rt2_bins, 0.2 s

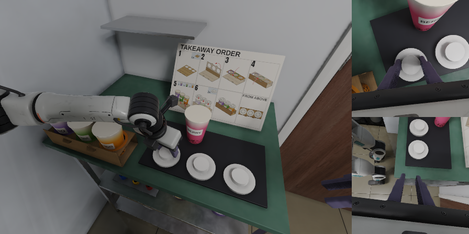R 367 -284 143, 10 49 -87, 98 -20 0, 30. L 463 126 36, 30 -8 -95, -27 -96 0, 54. Base. Head 14 44. Camera 150 19 508, 70 17 -69, 23 -97 0

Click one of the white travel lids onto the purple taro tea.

0 128 128 128 128 128 128 196 128 128 149 128 128 128 158 128 128 128 128 128
